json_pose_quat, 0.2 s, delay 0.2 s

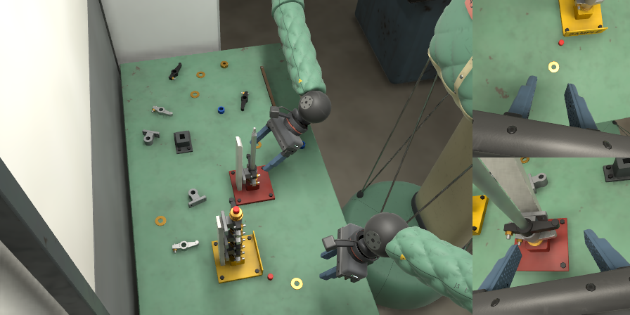R 624 -41 860, 71 12 -70, 17 -99 1, 88. L 566 349 940, 40 -15 -90, -34 -94 1, 40. Base. Camera 855 729 1981, -12 -56 -82, -98 20 0
{"right": {"position": [0.624, -0.041, 0.860], "rotation": [0.030, -0.918, -0.078, -0.389], "gripper": 0.088}, "left": {"position": [0.566, 0.349, 0.940], "rotation": [0.041, 0.961, -0.170, 0.215], "gripper": 0.040}, "base": [0.000, 0.000, 0.000]}

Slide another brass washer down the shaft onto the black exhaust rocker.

{"right": {"position": [0.609, -0.128, 0.810], "rotation": [0.121, -0.874, -0.288, -0.372], "gripper": 0.048}, "left": {"position": [0.565, 0.347, 0.941]}, "base": [0.000, 0.000, 0.001]}
